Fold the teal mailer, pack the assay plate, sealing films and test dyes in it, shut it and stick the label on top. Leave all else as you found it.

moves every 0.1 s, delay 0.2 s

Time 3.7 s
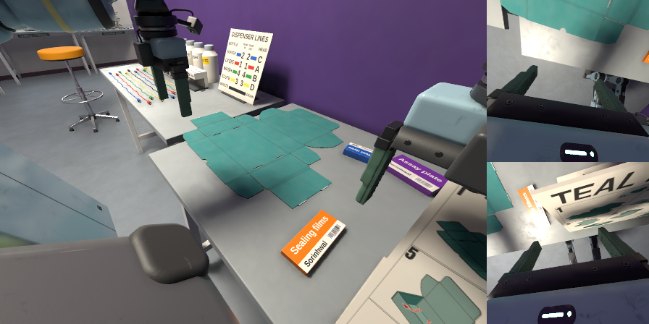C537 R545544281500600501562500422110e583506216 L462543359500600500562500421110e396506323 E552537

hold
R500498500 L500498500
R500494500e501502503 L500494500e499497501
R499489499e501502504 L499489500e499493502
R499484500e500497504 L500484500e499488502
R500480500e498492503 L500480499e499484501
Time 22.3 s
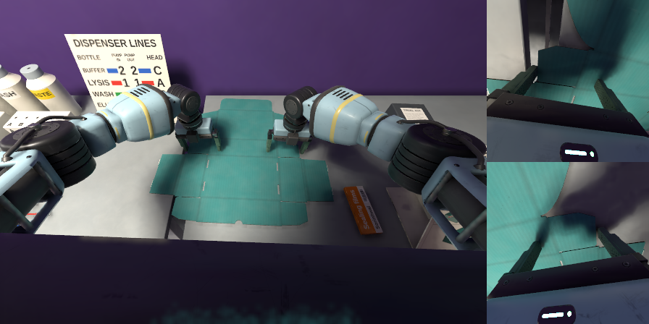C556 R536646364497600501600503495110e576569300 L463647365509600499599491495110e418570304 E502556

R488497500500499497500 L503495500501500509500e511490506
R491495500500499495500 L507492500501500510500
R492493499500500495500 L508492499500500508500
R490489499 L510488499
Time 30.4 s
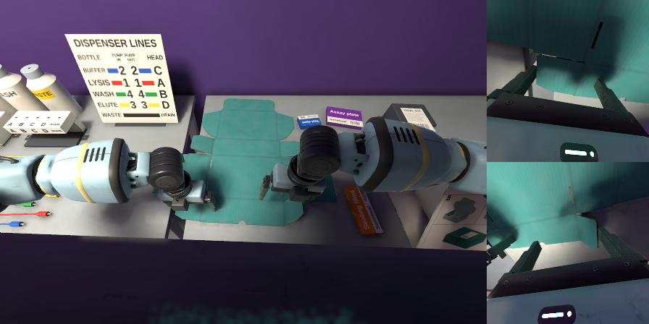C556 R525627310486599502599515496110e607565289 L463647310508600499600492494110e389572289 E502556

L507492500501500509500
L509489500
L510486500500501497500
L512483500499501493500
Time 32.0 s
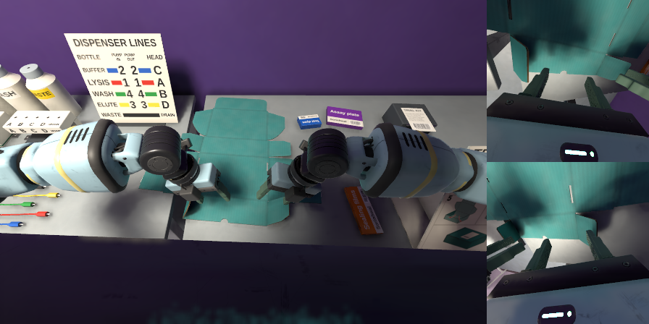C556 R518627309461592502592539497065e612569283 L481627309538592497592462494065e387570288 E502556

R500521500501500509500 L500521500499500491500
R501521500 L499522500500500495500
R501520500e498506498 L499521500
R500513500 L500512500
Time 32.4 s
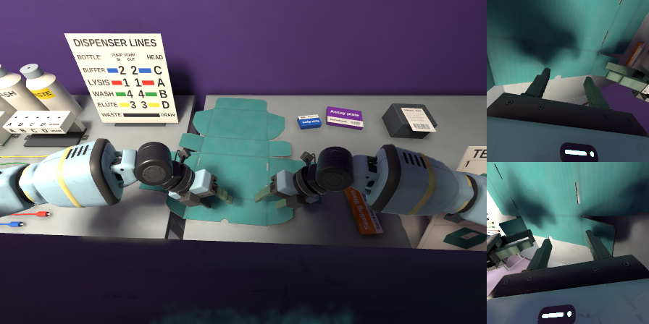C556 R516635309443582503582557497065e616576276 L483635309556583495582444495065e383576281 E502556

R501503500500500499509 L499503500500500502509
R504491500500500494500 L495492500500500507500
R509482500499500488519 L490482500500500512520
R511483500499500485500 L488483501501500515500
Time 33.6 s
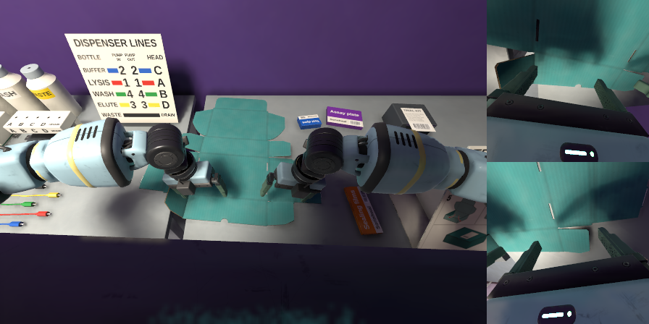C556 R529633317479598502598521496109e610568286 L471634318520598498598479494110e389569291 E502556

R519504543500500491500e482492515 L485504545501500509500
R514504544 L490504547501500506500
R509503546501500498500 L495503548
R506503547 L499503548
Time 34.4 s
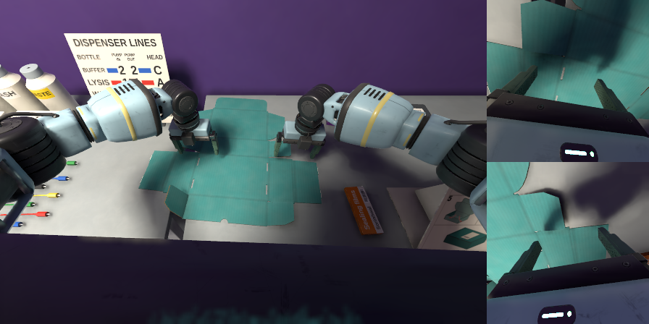C556 R542637355495600500600505496109e592565297 L462637358505600498600495494110e409566302 E502556

R500514507 L501515507
R499510501 L500511501
R499503500 L500504500501500500500
hold
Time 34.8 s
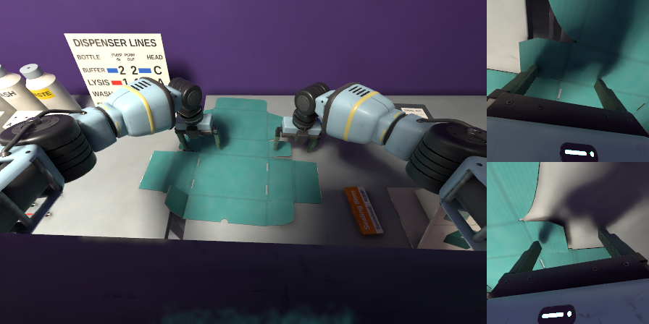C556 R543643363494600500600506496109e583568299 L462644366505600498600495494110e420568304 E502556

hold
hold
hold
R495501500500501500500 L498488500
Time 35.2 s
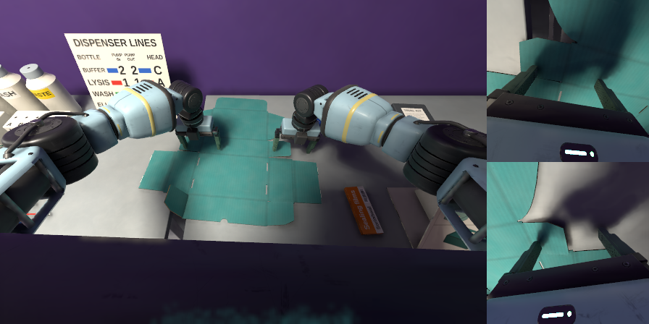C556 R542644363495600501600505496109e583568299 L462644366505600499600495493110e420569304 E502556

R490501500 L495478501500501500500
R487501499500502500500 L485480504
R488502499 L479492504
R487502499500502500500 L480505504500501500500
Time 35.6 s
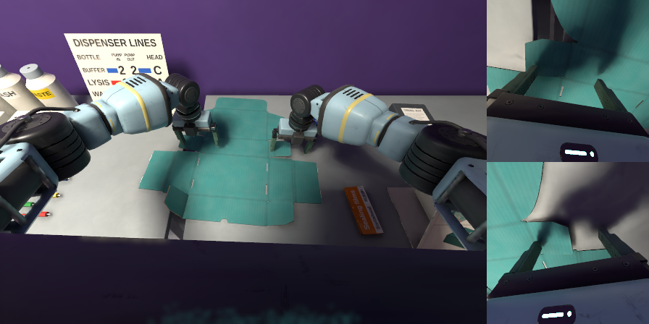C556 R540644363495600501600505495109e581568299 L461638367505600500600495492110e417566304 E502556

R488501500 L486515504
R488501500500502500500 L492519502
R489501500 L498516501500501499500
R493501500 L501509500
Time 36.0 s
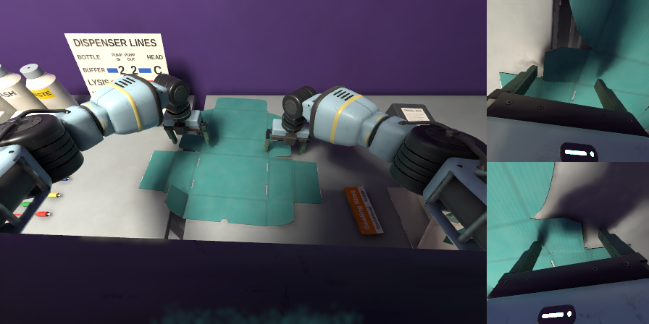C556 R534645363495600501600505492109e578569300 L453642368505600499600495492110e414567303 E502556

L501503499500500500500
L500500500
hold
R500500500 L500500500
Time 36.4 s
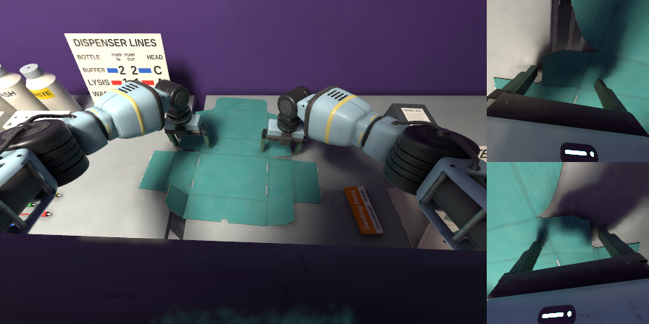C556 R532645363495600501599505491109e575569300 L453645368506600499599494491110e416569303 E502556

R495500500 L505500500
R490500501499500499500 L509499499500500501500
R487501502 L511499499
R487499502 L510498499
R491495501e495494502 L509493499500500499500
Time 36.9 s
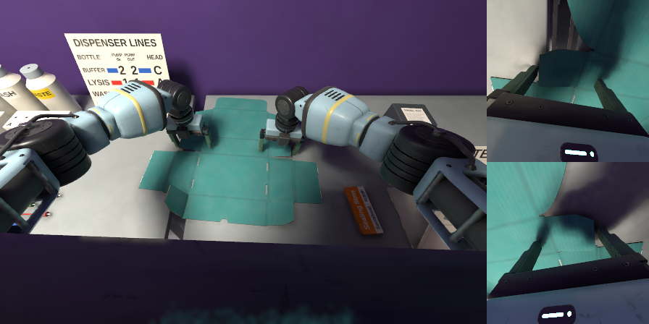C556 R530645363495600501599505491109e572569300 L455645368505600499599495491110e417569303 E502556

R490489500501500502500 L511488498500500497500e497492502
R487484501501500504500 L514485498500500496500
R485483501500500505500 L516483498499501495500
R482483501501499506500 L518484497499501494500
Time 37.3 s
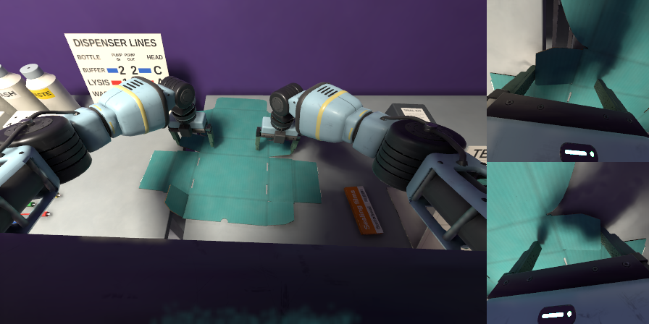C556 R527643364497600501599503490110e570567302 L457642368505600500600495492110e417567304 E502556

R481483501501499506500 L517485498499500495500
R482483501500500505500 L516484499499500495500
R483484501500500505488 L517484499500500493485
R483484501501500510500 L517485498499500489500
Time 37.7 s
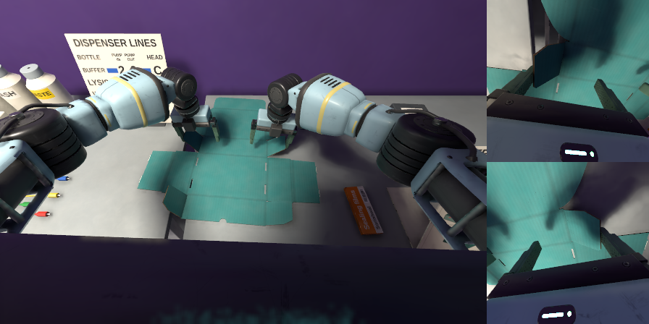C556 R521635364490599501599510491109e571565302 L463634367511599498599489491110e416565305 E502556

R483485502502500514467 L516488498498500485471
R484491502502500517500 L515494499498500483500
R485498501501500518460 L514500499499500482484
R488507501501500519460 L511508499499500482500
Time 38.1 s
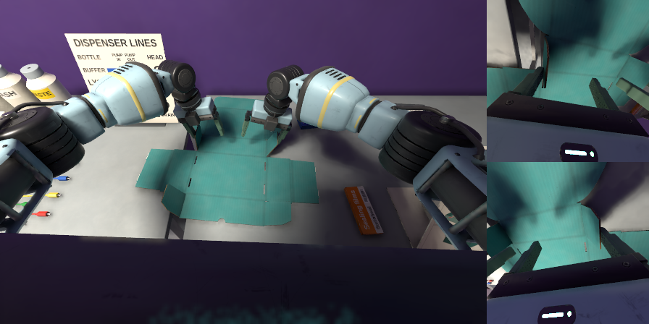C556 R514629365476597503597524491109e572564302 L471628367526596497596473492081e415565304 E502556

R491513501502500518463 L508513499498500483500
R495518500501501514500e507519492 L504518499498500487500
R498520501501500510500e502515494 L502520500499500492500
R500522500501500505500e496513495 L500521500500500496500
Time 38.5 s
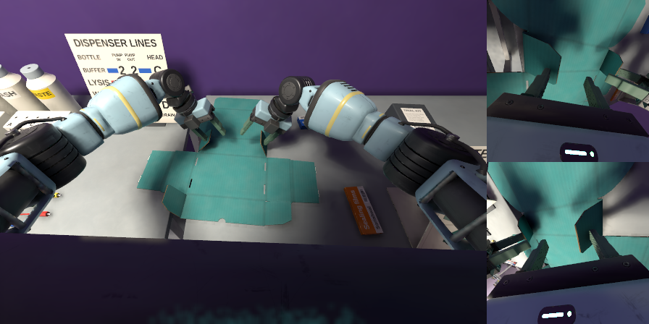C556 R508631365451587505587549492072e577572299 L476631366551586495586449493065e413572301 E502556

R501520500e493510496 L499520501
R502513500e495505498 L499513500
R502505500499500499510e499501500 L498504500500500501510
R506494499499500493500e504491504 L494494500500500507500
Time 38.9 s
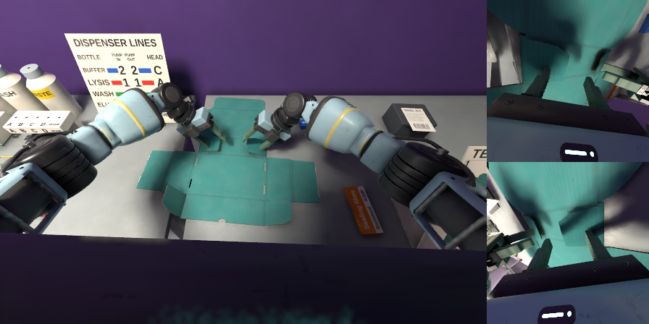C556 R508639365443582506582557493064e576577297 L476639367558582494581442493064e416577300 E502556

R513487499498500486514e507482507 L489485501501499513519
R513483500499500485500e502479509 L487484502501499515500
R512491498498500484510e496482508 L487490500501500516510
R513495499498500485500e493485507 L487495501502500516500e500483506
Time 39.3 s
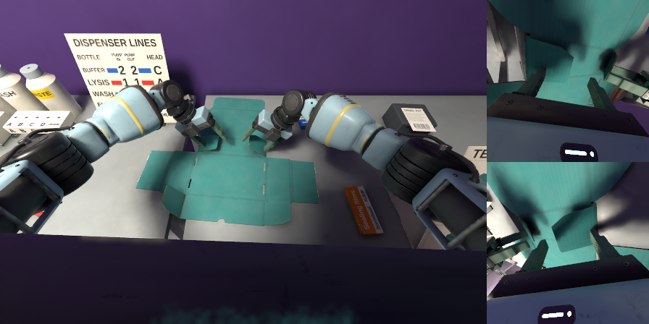C556 R510636365451587505587549492085e577573298 L474636366550587496586450493085e414573300 E502556

R514498496499500485515 L485498499501500515515
R517499481499500487500 L482499484501500513500
R520504463499500490500 L479504465501500512500
R522505455499500491500 L477506457501500511500
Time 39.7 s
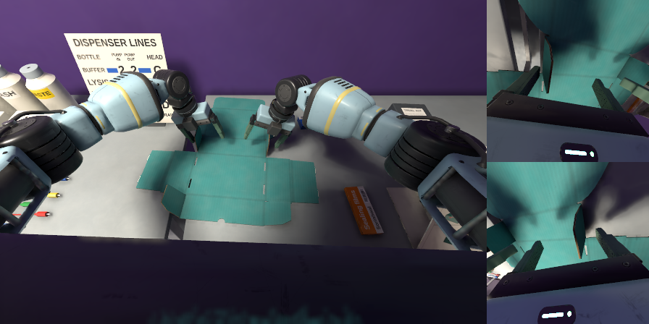C556 R516633364472596503596528491109e575567301 L468633367528596497596472492108e413567303 E502556

R521504454498500491500e533496490 L478504457501501511500
R520505454498500491500e528495491 L479505457500501511500
R517505454499500491500 L482505457500500511500
R510504452 L487504455e478497487
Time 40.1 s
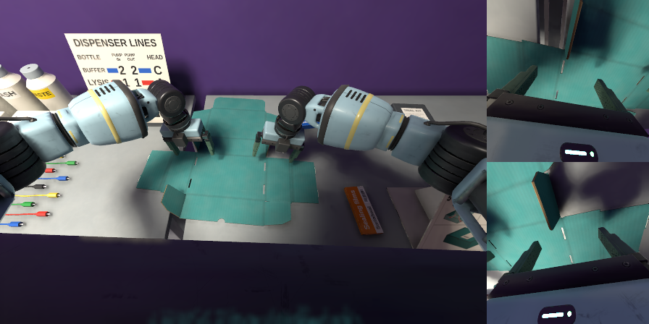C556 R525635347487599502599513490110e590566297 L458635350511599500599489491110e398566298 E502556

R502503451499500498500 L492503453499500502500e477497485
R498503452 L494503454
R496505454 L496505455
R496510462 L497509463
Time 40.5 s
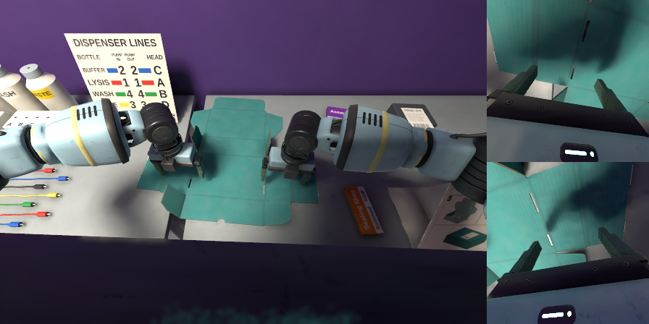C556 R529636326495600502599505490110e600566293 L452636331500600500600500491110e388564291 E502556

R497516472 L499514473
R499519485 L500517486
R500517495e498506498 L500516495
R499510500 L501510500
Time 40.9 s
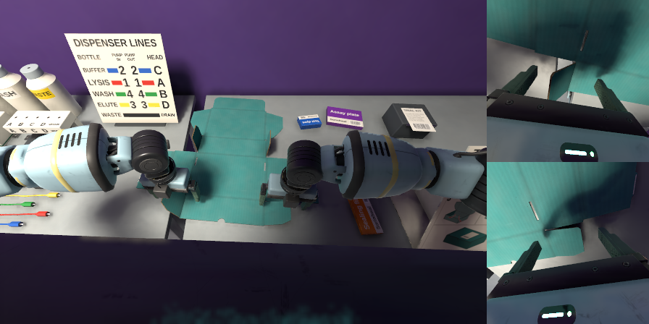C556 R528641309495600502599505490110e603571289 L451640315500600500600500491110e382567285 E502556

hold
L500500500
hold
L500501500
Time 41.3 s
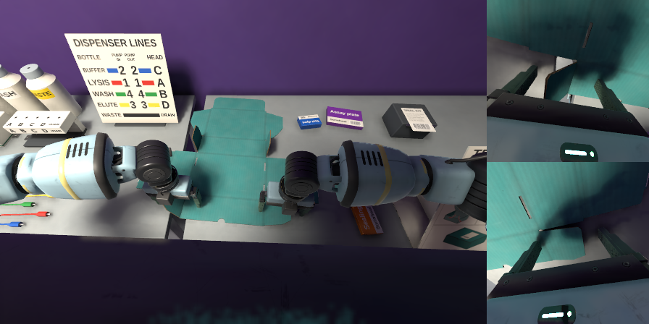C556 R527645308495600501599505490110e602572288 L451645313500600499600500491110e383569285 E502556

R495500501 L501505500500500501500
R490500501 L502509500500500502500
R488500501500499500500 L501507500
R488500501
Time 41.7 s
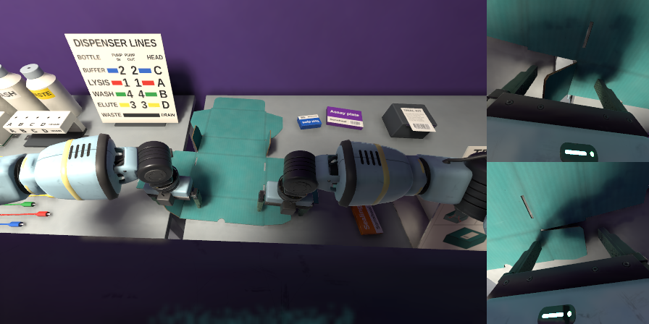C556 R525645308495600501599505490110e600573290 L452646313499600500600501491109e384570285 E502556

R488499501 L500505499500500501500
R488498502
R491493502
R492487501500500502500
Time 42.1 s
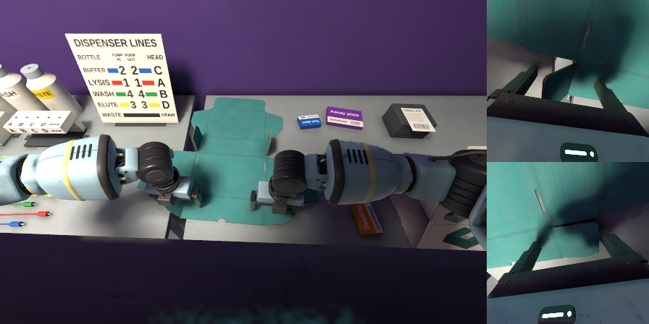C556 R521645308495600501599505491110e597574291 L452646313500600500600500491109e383570285 E502556

R489483501500499504500
R487481502500499505500
R484482502501500505500e497492505
R483483502501500505500
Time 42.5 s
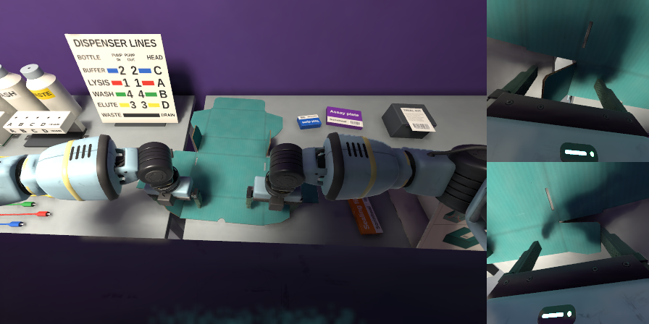C556 R518639309494600501599506491110e595572293 L451646314500600500600500491109e383570285 E502556

R483484502500500506500
R483485502501500507486
R483486502501500510500
R483487502501500514465
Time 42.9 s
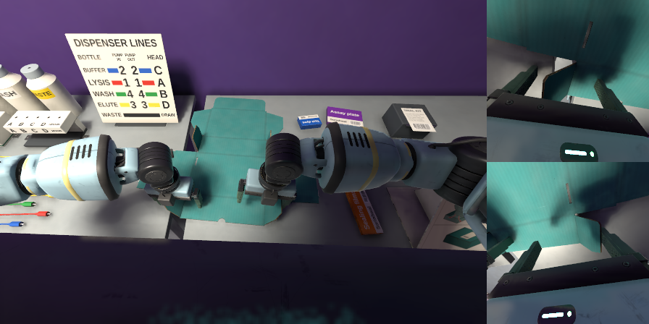C556 R511632309486599501599514491110e594570294 L452646313500600500600500491109e383570285 E502556

R485493502501500517500
R486500502502500519483
R488507501502500519500
R491513501501500517500
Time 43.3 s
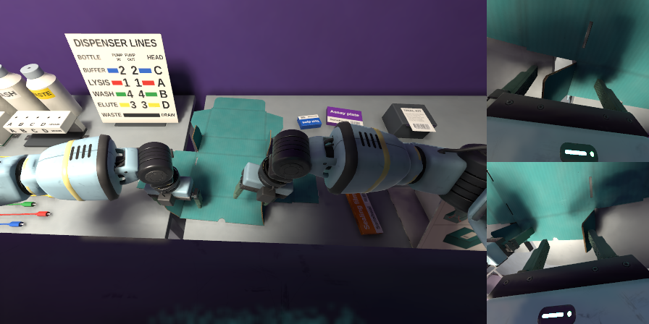C556 R504628310465594503593535491068e597572292 L452646313500600500600500491109e383570285 E502556

R496517501501500513500e512514485
R500520501501500509500e509511488
R501521500501500505500
R501520500 L500502499
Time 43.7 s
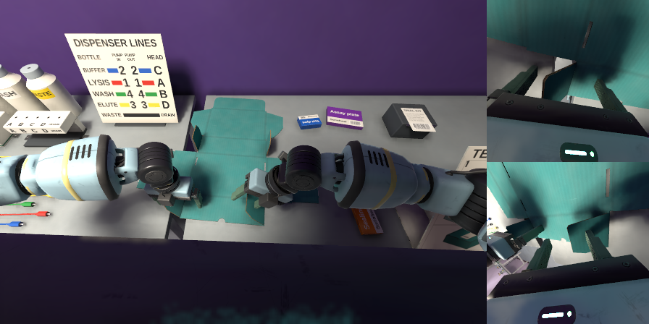C556 R501634310445583505583555493065e603579285 L452646313500600500600500491109e383570285 E502556

R501514500 L504491499499500499500
L509477499499500495500e495489501
L511469500500500493500e493485500
L512471499499500493500
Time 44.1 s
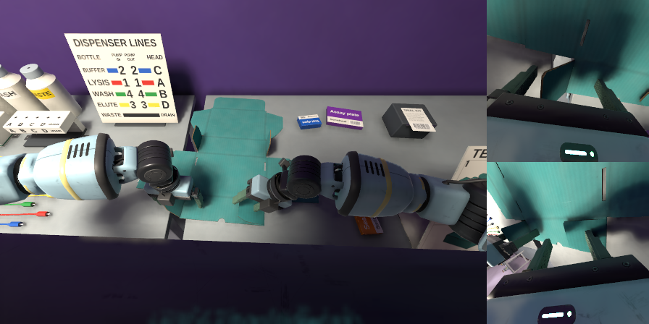C556 R501639310442582506581558493064e604582282 L453643313502600499600497491110e383570285 E502556

L515478499499500493500
L518484499499500493486
L518487499499500489500
L516488500499500486500
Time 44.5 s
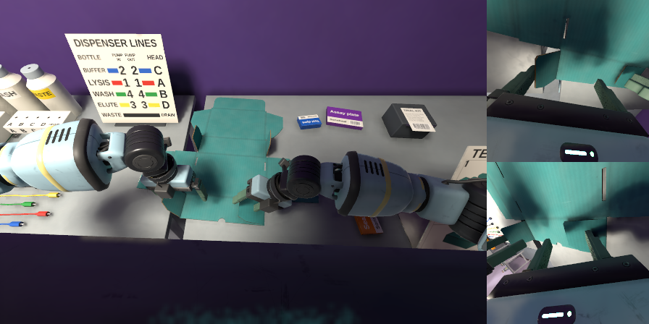C556 R501639310443582506581558493064e604582282 L459632312513599499599487491110e381565285 E502556

L508493500499500490500
L503497500
hold
hold
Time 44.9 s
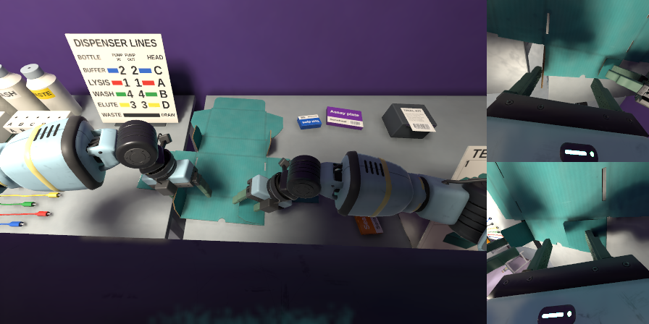C556 R501639310443582506581558493064e604582282 L464628312528596497596472491096e379565283 E502556

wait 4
L500501502
hold
hold
hold
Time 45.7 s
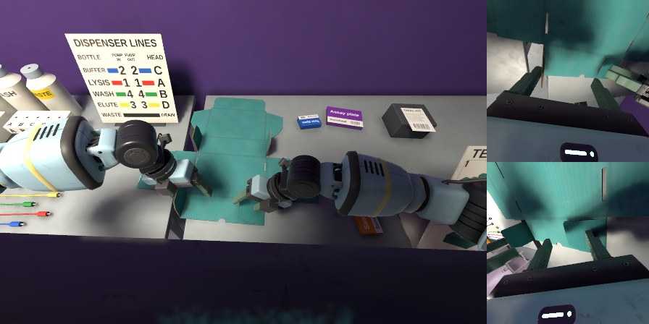C556 R501639310443582506581558493064e604582282 L464628312528596497596472491096e379565283 E502556

L507501499499500492479
L512502499498500485469
L511508499498500482500
L509513500498500482500
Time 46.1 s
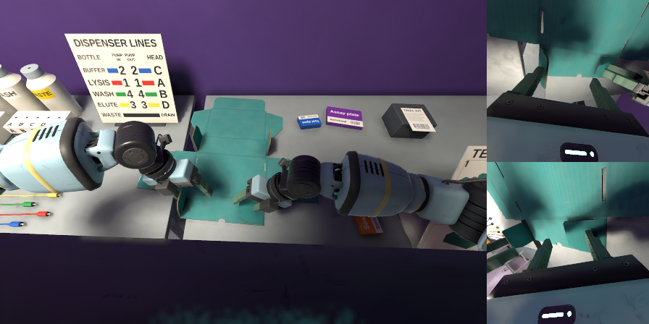C556 R501639310443582506581558493064e604582282 L466628312535593497593464491083e378566282 E502556

L505517501499499487500
L501520501499499492500
L500522500500500495500e500507496
L499520500500500498500
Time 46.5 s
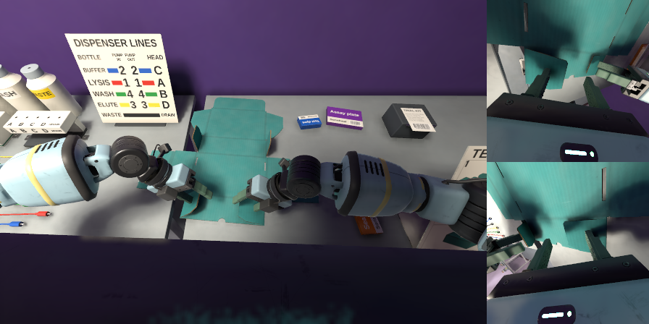C556 R501639310443582506581558493064e604582282 L469635312556583495582444493065e375572275 E502556

L499513501
R502504500499500499510 L498504501500500502510
R505495500499500493500 L495494501500500507500
R510486499498500487520 L487487502501500513513
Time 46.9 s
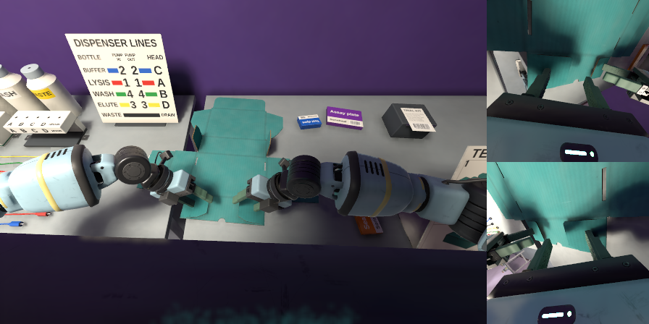C555 R501639311443582506581558493064e604582282 L469639312558582495581442493065e375573275 E502556

R512485500499500485500 L487484502502500515500
R513490499499500484511 L487491501502500516510
R514496498498500484500 L488496500501500515500
R515498502498500485514 L486498505501500515515
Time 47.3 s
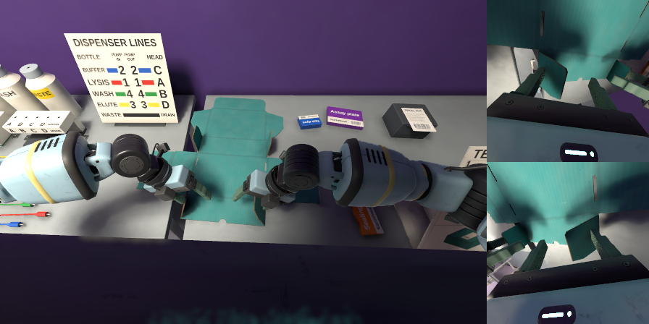C556 R505634310458591505590542492091e602577286 L465634312542591496590458492091e376569277 E502556

R519501517499500488500e493486510 L483501521501500513500
R526504533499500490500e498486508 L481504537501500510500
R530506539499500491500e500488505 L478506544501501509500
R533507537499500491500e500491503 L475506543501500509500
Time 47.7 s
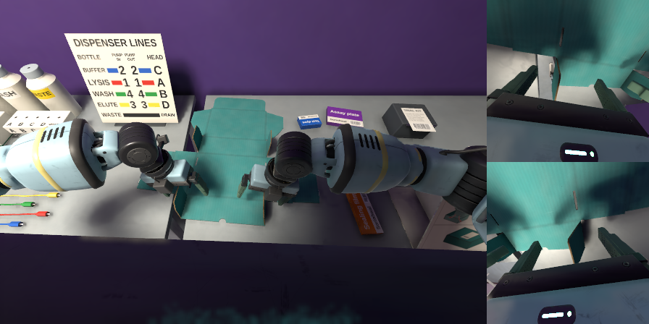C556 R513634315478597503597522491109e598572291 L458633318522597498597478492109e379566282 E502556

R538505530500500491500e506491500 L468505537501500508500
R543505521500500492500e513492496 L460506529501500508500
R547505515500500495500e520493491 L456505523501500505500
R545506511 L458505519
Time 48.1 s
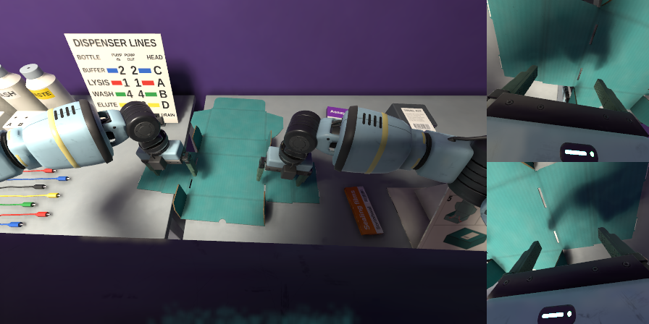C556 R529636329491600501599509491109e599567292 L445636335510599499599490491109e383564287 E502556

R536511507 L466511513500500501500
R524515505 L476516509
R512516503 L488516506
R505515501 L495514503
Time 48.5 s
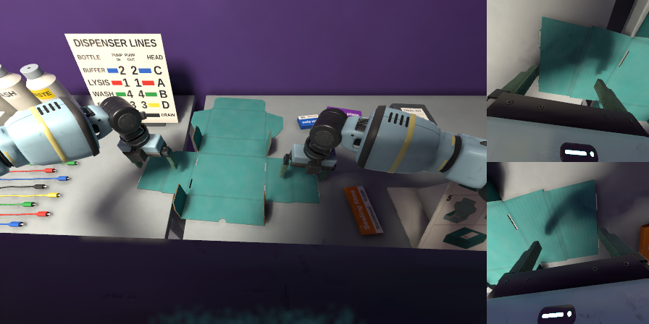C556 R546640334494600501599506491109e608566288 L429640343506600499599494491109e380563285 E502556

R501513500 L499512500
R501511500 L500511499
hold
R500506499
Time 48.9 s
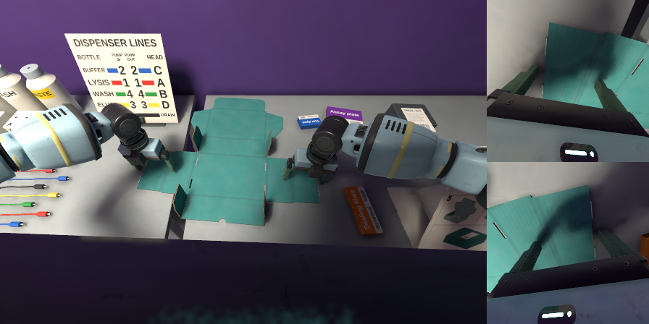C556 R548645334494600501599506491109e608569286 L426646344506600499599494491109e381566285 E502556

R500506499
L500504500
R500506499499500501500 L501504500
R500507500499500497500 L503504500
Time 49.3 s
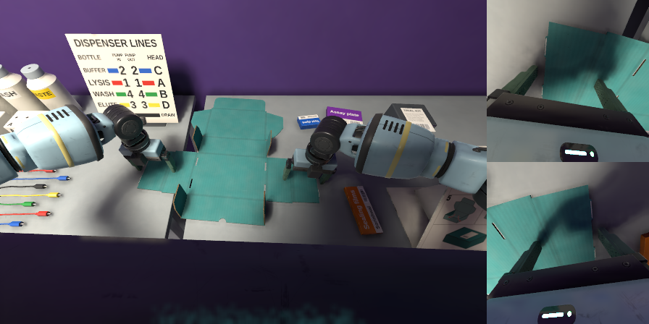C555 R548646335496600501599504491109e608569287 L426646344505600499599495491109e381566285 E502556

R500507501499500494500 L506504499
R500507501499500496500 L509503498
L512503498
L513503498e503499503
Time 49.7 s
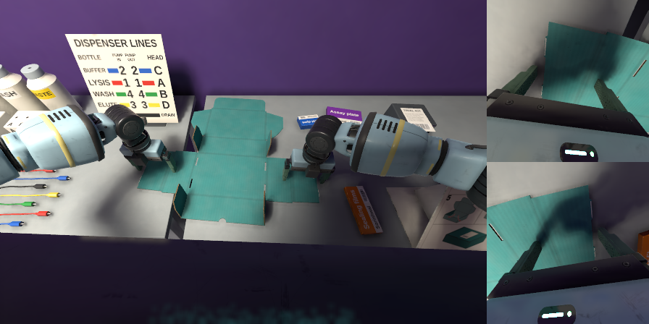C555 R548646335501600500600499491109e605569289 L427646344504600500600496491110e382567286 E502556

L513503498
L509505499499500499500
R500507500 L507506499499500500500
L507504499499500501500
